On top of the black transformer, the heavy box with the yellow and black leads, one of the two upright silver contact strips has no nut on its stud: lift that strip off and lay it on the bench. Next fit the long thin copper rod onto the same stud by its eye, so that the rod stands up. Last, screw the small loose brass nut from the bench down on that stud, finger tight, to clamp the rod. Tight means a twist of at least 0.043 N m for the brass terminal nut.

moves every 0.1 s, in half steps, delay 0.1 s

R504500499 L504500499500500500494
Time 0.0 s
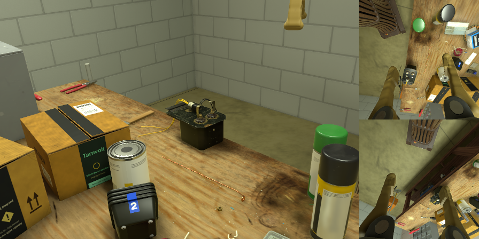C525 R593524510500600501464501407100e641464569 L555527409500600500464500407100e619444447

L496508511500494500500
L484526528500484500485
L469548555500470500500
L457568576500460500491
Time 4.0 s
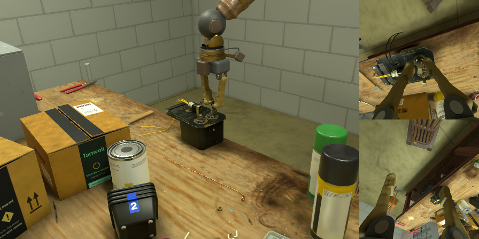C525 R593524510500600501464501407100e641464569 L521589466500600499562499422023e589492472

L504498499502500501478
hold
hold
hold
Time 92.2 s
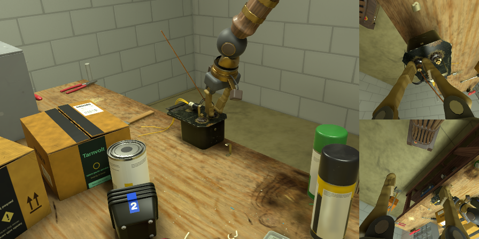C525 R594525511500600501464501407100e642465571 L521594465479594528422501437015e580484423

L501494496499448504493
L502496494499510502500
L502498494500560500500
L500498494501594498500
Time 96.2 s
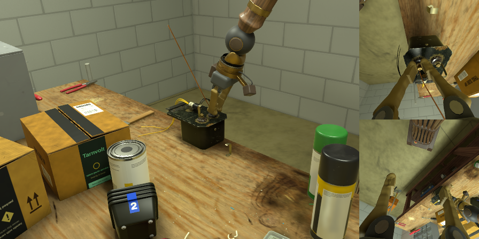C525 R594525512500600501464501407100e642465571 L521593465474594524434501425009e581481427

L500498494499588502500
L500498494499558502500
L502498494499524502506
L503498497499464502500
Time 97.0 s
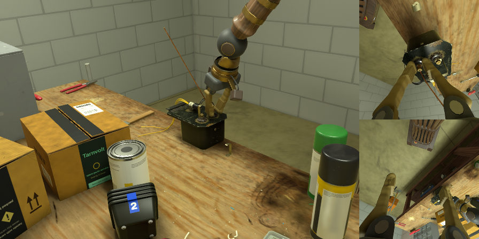C525 R594525511500600501464501407100e642465571 L521594465481594530417501445015e580485421

L501494496499448502493
L502496494499510502500
L502498494500558500500
L500498494500592500500
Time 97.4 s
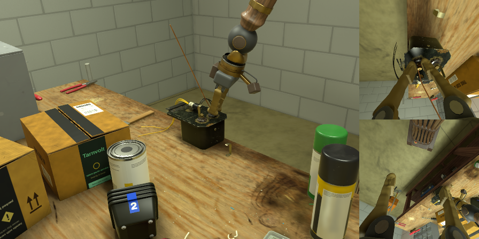C525 R594525512500600501464501407100e642465571 L521594465468593516455500411012e583479437

L500498494500608500500
L501498492499604502500
L501498492499588502500
L501496492499558504500
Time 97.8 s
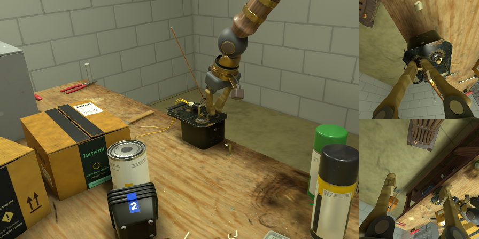C525 R594525511500600501464501407100e642465571 L521594465483594531415501448009e579487417

L503496492499522502506
L504498495499466502500
L507498498499412502500
L508498503499374502500
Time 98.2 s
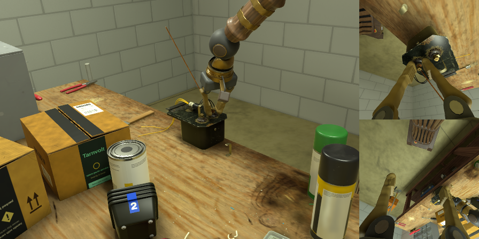C525 R594525512500600501464501407100e642465571 L520594465490594534405501468015e579492412

L506496502499364502500
L503494499499398502500
L501494496499448502493
L501496496499510502500
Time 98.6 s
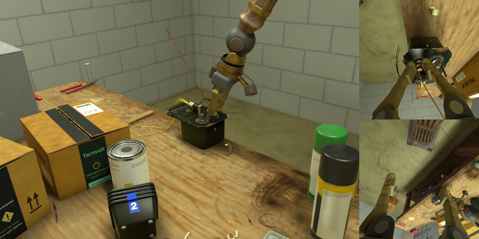C525 R594525512500600501464501407100e642465571 L521594465470594519449501414015e582479434

L502498494500560500500
L500498494500594500500
L500498494500608500500
L500498494499602502500
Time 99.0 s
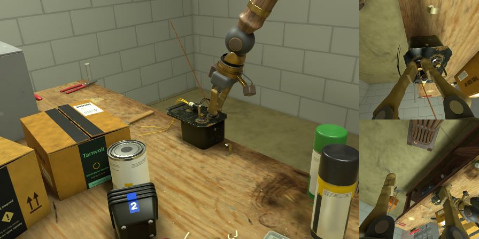C525 R594525512500600501464501407100e642465571 L521594465474594524434501425009e581482426

L500498494499588504500
L500498494499558504500
L500498494499524502506
L503498497499466502500
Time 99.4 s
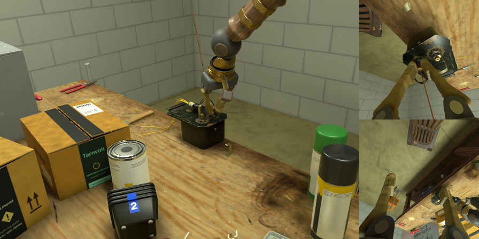C525 R594525512500600501464501407100e642465571 L521594465489594534406501466009e579493411

L506498500499412502500
L509498503499374502500
L508496503499364502500
L503494499499398502500
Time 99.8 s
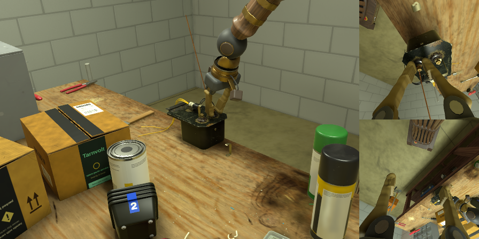C525 R594525511500600501464501407100e642465571 L521594465479594528422501437015e580485420

L499494496499448502493
L502496494499510502500
L504498495500558500500
L502498494500592500500e468578382
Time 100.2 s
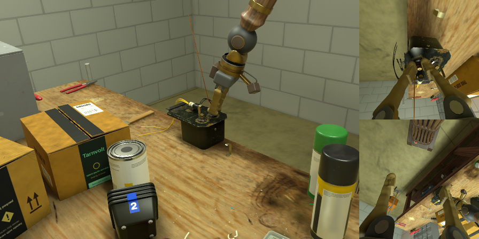C525 R594525512500600501464501407100e642465571 L521594466469593517453500412010e582479436

L500498494500608500500
L501498492499604502500
L501496492499588502500
L501496492501558503500
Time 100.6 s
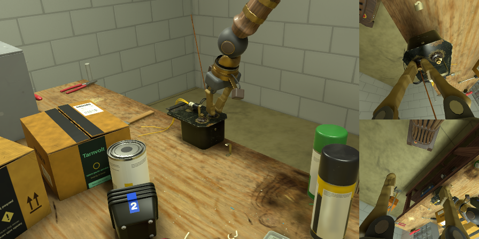C525 R594525511500600501464501407100e642465571 L521594465483594531415501448009e579488416

hold
hold
hold
hold
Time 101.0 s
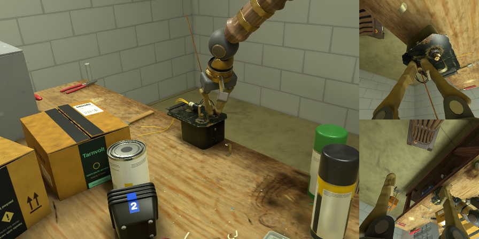C525 R594525512500600501464501407100e642465571 L521594465491593535404501470009e579494410

hold
L504498495497454501506
L505498497497408501500
L506498500497370501500
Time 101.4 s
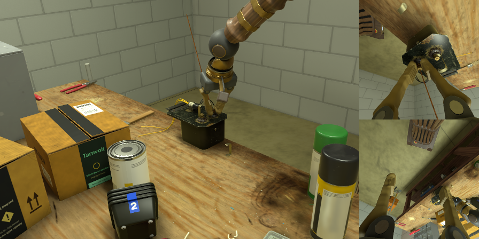C525 R594525512500600501464501407100e642465571 L521594465489593534406501467012e579493410

L506496502497364501500
L504494499499398502500
L501494496499446502493
L502496494499510502500
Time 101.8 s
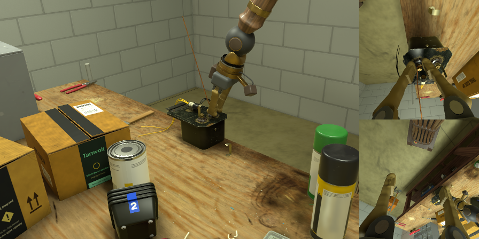C525 R594525512500600501464501407100e642465571 L521594465470594518449500414015e582480434

L502498494500558500500
L500498494500594500500
L500498494500608500500
L498496493499604502500
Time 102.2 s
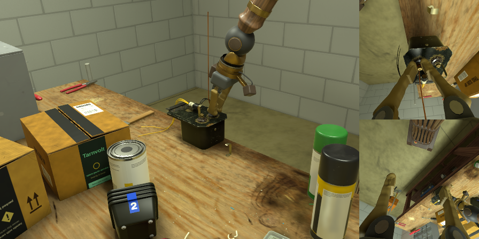C525 R594525512500600501464501407100e642465571 L521594465472594521440501420009e581482426

L498496493501588503500
L501496492501558503500
L500496494501522504506
L503498497499466504500
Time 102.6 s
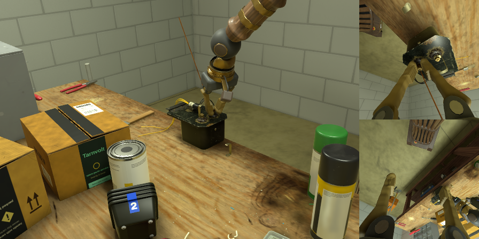C525 R594525512500600501464501407100e642465571 L521594465490594534406502466009e579494410

L504498499497412501500
L508498503498374499500
L506496502499366502500
L504494499499398504500
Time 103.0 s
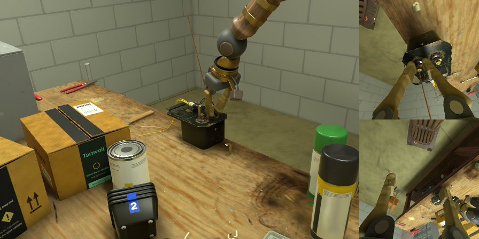C525 R594525511500600501464501407100e642465571 L521594465479594528422501437015e580486419

L501494496499448504493
L501496496499510502500
L502498494500558500500
L500498494500594500500
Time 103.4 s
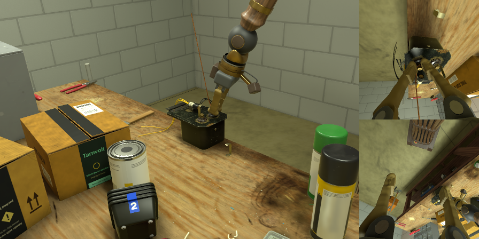C525 R594525512500600501464501407100e642465571 L521594465469593516453500412009e582479436

L500498494500608500500
L500498494499604502500
L499496491501588503500
L501496492501558503500
